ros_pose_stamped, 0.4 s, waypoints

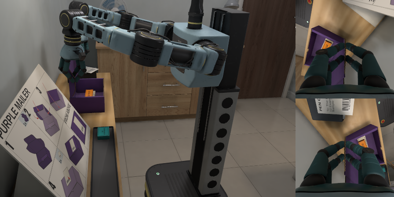R 564 -162 176, 10 4 -99, -85 52 -6, 0, tips 19 -6 131, 19 8 131, -19 8 131, -19 -6 130. L 577 103 174, 9 -5 -99, 89 45 6, 0, tips 19 7 130, 19 -6 130, -19 -7 131, -19 6 130. Base. Camera 496 1067 535, -20 -88 -43, -98 21 4
right_pose: {position: {x: 0.5645, y: -0.1625, z: 0.1759}, orientation: {x: -0.488, y: 0.871, z: -0.006, w: 0.051}}
right_gripper: {position: 0.0000}
right_thumb: {thumb_x: 0.0186, thumb_y: -0.0058, thumb_z: 0.1310}
right_index: {index_x: 0.0186, index_y: 0.0076, index_z: 0.1309}
right_middle: {middle_x: -0.0186, middle_y: 0.0076, middle_z: 0.1307}
right_ring: {ring_x: -0.0186, ring_y: -0.0061, ring_z: 0.1303}
left_pose: {position: {x: 0.5766, y: 0.1032, z: 0.1742}, orientation: {x: 0.524, y: 0.850, z: 0.005, w: 0.051}}
left_gripper: {position: 0.0000}
left_thumb: {thumb_x: 0.0187, thumb_y: 0.0075, thumb_z: 0.1303}
left_index: {index_x: 0.0186, index_y: -0.0062, index_z: 0.1303}
left_middle: {middle_x: -0.0186, middle_y: -0.0073, middle_z: 0.1309}
left_ring: {ring_x: -0.0186, ring_y: 0.0063, ring_z: 0.1304}
base: {forward: 0.0000, left: 0.0000, turn_left: 0.000}

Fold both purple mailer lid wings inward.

right_pose: {position: {x: 0.5412, y: -0.1469, z: 0.1721}, orientation: {x: -0.235, y: 0.968, z: -0.007, w: 0.087}}
right_thumb: {thumb_x: 0.0186, thumb_y: 0.0078, thumb_z: 0.1244}
right_index: {index_x: 0.0186, index_y: -0.0106, index_z: 0.1214}
right_middle: {middle_x: -0.0186, middle_y: -0.0108, middle_z: 0.1212}
right_ring: {ring_x: -0.0186, ring_y: 0.0103, ring_z: 0.1213}
left_pose: {position: {x: 0.5522, y: 0.0887, z: 0.1706}, orientation: {x: 0.275, y: 0.958, z: 0.002, w: 0.086}}
left_thumb: {thumb_x: 0.0187, thumb_y: -0.0051, thumb_z: 0.1244}
left_index: {index_x: 0.0186, index_y: 0.0104, index_z: 0.1212}
left_middle: {middle_x: -0.0186, middle_y: 0.0114, middle_z: 0.1208}
left_ring: {ring_x: -0.0186, ring_y: -0.0105, ring_z: 0.1216}
base: {forward: 0.0002, left: -0.0002, turn_left: 0.000}
